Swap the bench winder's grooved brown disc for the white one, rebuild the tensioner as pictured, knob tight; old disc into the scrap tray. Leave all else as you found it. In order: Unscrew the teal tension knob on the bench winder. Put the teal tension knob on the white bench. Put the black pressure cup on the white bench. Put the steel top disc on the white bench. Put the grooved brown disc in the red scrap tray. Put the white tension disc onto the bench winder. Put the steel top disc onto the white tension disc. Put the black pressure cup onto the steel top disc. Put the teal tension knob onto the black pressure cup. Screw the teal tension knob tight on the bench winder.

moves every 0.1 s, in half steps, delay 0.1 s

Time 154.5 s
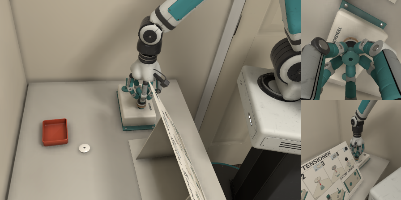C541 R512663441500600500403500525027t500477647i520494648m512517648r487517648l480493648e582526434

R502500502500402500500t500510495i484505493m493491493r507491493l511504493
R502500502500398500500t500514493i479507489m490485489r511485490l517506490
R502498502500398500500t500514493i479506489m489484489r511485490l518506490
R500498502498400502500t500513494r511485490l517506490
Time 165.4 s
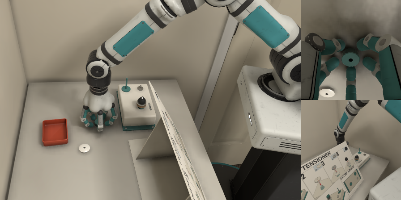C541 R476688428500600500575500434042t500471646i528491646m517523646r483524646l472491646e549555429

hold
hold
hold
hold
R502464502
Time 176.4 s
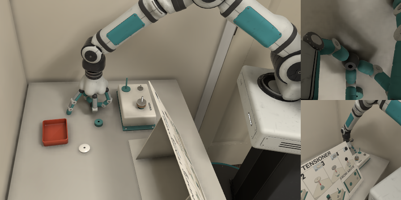C541 R468690450499600501575501434022t500481632i592470644m511515632r489515632l409470643e546561440

Rt500499500m501501500r499501500
Ri499501501
R506514501497498496500t500496499i500501500m503503499r497503499l500501501
R506508501t500492500i508498496m505506500r496506500l494500497
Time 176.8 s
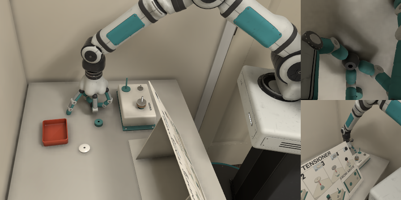C541 R468690450499600501575502434026t500479632i593470643m512516632r488517633l408469643e546561440

R506482501497500496500i513496492m504506500r496506500l488498493
R506448499498504498500i514495490m503505501l488498493
R508410499498506500500i511496491r498502500l484495488
R514394498500508498500i508497493l490496492
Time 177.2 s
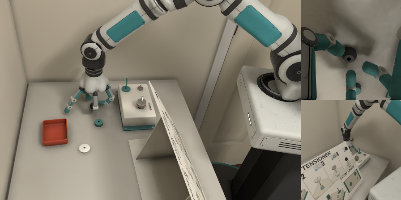C541 R468685450500600500575501433040t500471632i604467637m516522632r484523632l398468638e548558439

R526396496500518498500
R541406492500530498500
R561430489500544500500
R577458484500556500500
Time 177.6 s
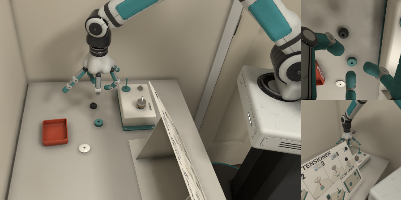C541 R474663449500600500564500423042t500471632i612464630m517523632r483523632l388464630e559544438

R584480483500562498500i501500499
R585494485500564498500l499500499
R587500485500564498500
R586502483500564498500
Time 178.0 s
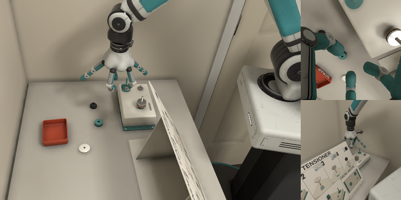C541 R491658445500600500523501403042t500471632i612464629m517523632r483523632l388464630e572532436

R584512483500564500500
R579526486500558500500
R553550492500538498500
R522566497500516498500
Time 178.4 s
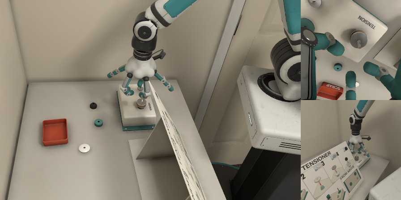C541 R510661441500600501476500403042t500471632i613464629m517523632r483523632l387464629e582526434

R506558499
R502534502
R502514502
hold
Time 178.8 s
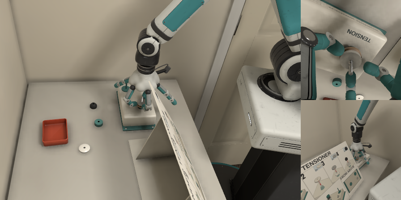C541 R512673441501600500469501405042t500471632i613464629m517523632r483523632l387464629e575530434

hold
R502498502
Rt500502500m499499500r501499500
Rt500506500m497496500r503496500
hold
Rt500505500m497496500r503496500
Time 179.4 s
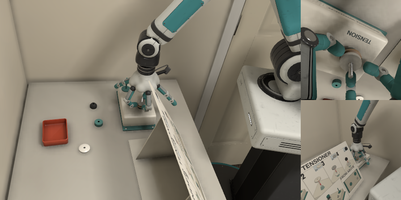C541 R513673441501600500469501405039t500473632i613464629m516522632r484522632l387464629e575530434

Rt500504500m497496500r503496500
Rt500499500m497496500r501498500
Rt500501499i499500501m499499499r501499499l501500501
Rt500505496i495501504m497496496r503496496l505501504
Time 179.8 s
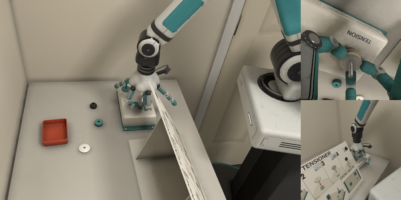C541 R513673441501600500469501405031t500476633i613464629m513518633r486519633l387464629e575530434

Rt500507495i494502505l506502505
Ri494502505r503496497l506502505
Rt500506497i494502505m497496498r503495498l506502505
Ri494502505l506502505
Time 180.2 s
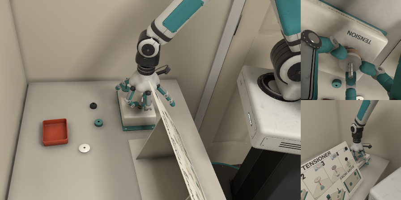C541 R513673441501600500469501405029t500477631i607465634m513518632r487518632l393465634e575530434

Ri494502504r503495497l506502504
R502494502i494502504m497495497l506502504
R502476502i494502504l507502504
R502456502i493502504l507502504
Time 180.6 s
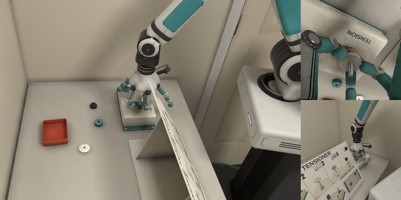C541 R513673441501600500469501405029t500477632i600468639m513518632r486518632l400468639e575530434

R502446500i493502504l507502504
R504446501498502500500i493502504l507502504
R519450505498512500500
R542456510500526500500
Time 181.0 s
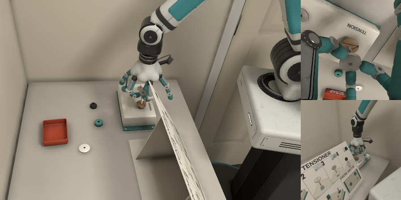C541 R513661441500600500468500405029t500477632i592470644m513518632r487518632l408470644e583526434

R567468516500540500500
R586482521500552500500t500506496i499501500
R594498522500558500500t500507496m497494496r504494496
R592512521500560500500t500508495m496494495r504493495
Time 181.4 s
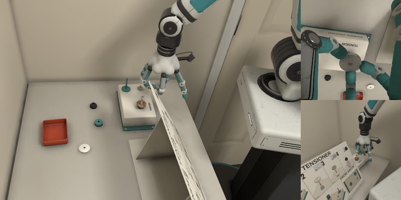C541 R529656444499600500438500421029t500477632i589471645m513518632r487518632l410471645e597520433

R582534518500554498500t500509495m496493495
R569558516500544498500m496494496
R544580512500530498500
R521590507502514500500
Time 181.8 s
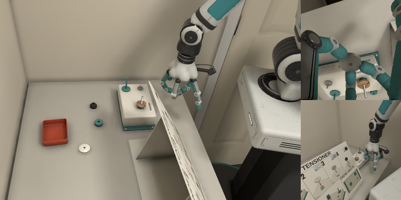C541 R545666448500600499413499450028t500478632i589471645m513517632r487518632l410471645e603519434

R507594503502504500500
R502588500
R502568500
R502546502
